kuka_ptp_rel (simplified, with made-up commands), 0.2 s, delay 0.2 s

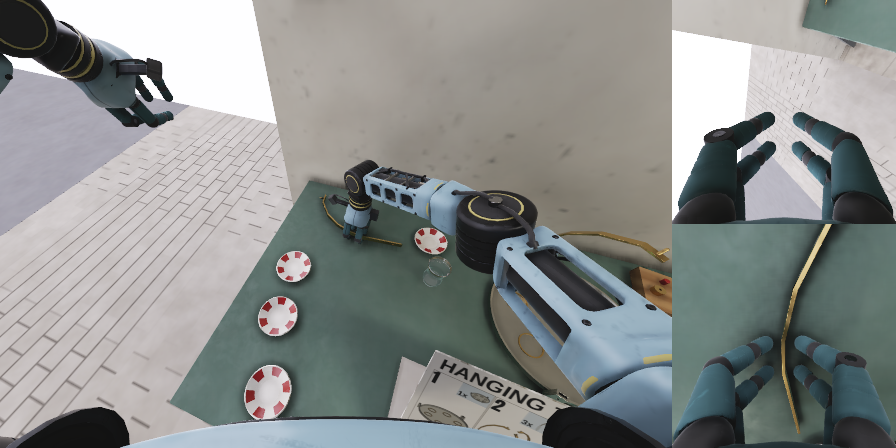R joints 75 2 -105 40 92 -69 64, 572 -63 18, -1 0 -100, 90 -43 0, 22, tips 19 -19 131, 19 19 131, -19 19 131, -19 -19 131. L joints 83 65 -55 104 70 -85 34, 580 330 407, 65 0 -76, -76 0 -65, 17, tips 19 17 131, 19 -17 131, -19 -17 131, -19 17 131. Torso joints 682. Base. Head 0 52. Camera 129 2 635, 61 0 -79, 0 -100 0

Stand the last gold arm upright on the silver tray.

R: GRIP(15.4)
R: SET_thumb({thumb_x 0.0, thumb_y 5.0, thumb_z 0.0})
R: SET_index({index_x 0.0, index_y -6.1, index_z 0.0})
R: SET_middle({middle_x 0.0, middle_y -6.1, middle_z 0.0})
R: SET_ring({ring_x 0.0, ring_y 4.2, ring_z -0.3})
